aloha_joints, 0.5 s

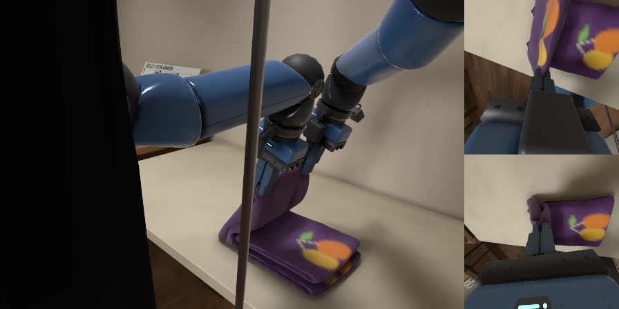R joints -26 43 30 18 -64 -143, 596 113 926, 3 33 -94, -29 -90 -33, 6. L joints -20 1 95 -20 -93 3, 459 156 925, 16 30 -94, -24 -91 -33, 7. Torso joints 837. Base. Camera -91 -68 1199, 83 44 -34, 47 -88 1
[-0.354, 0.023, 1.653, -0.343, -1.621, 0.052, 0.08, -0.462, 0.755, 0.526, 0.323, -1.118, -2.499, 0.06, 0.837, 0.000, 0.000, 0.000]

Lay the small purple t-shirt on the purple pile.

[-0.437, 0.032, 1.589, -0.372, -1.595, 0.140, 0.05, -0.421, 0.659, 0.652, 0.348, -1.143, -2.532, 0.04, 0.837, 0.000, 0.000, 0.000]
